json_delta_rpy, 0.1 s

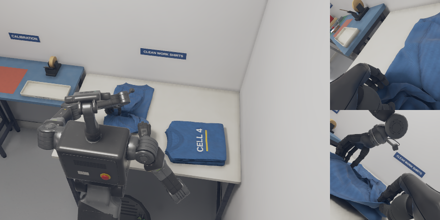R 406 -118 857, 62 17 -77, 74 20 64, 0, tips 13 40 123, 23 53 126, 4 56 128, -13 47 122, -28 49 109. L 515 67 846, -4 -6 -100, -43 -90 7, 38, tips 15 -20 124, 21 -73 126, 4 -74 126, -13 -74 122, -28 -76 109. Base. Camera -775 -375 2444, 65 6 -76, 14 -99 4

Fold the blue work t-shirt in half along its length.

{"left": {"position": {"x": 0.1, "y": -0.4, "z": -3.7}}}
